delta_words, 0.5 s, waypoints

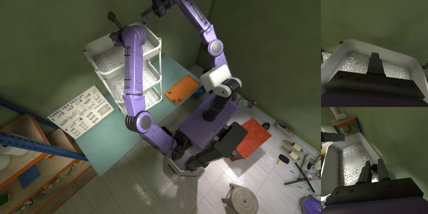R -104 500 802, -89 40 -21, -23 0 97, 21. L -241 480 626, -62 45 64, 72 0 70, 0. Base. Camera 1259, -2 90 44, 100 2 0

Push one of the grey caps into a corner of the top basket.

R right 1 down 2 near 1 close 21 L near 1 B500500500
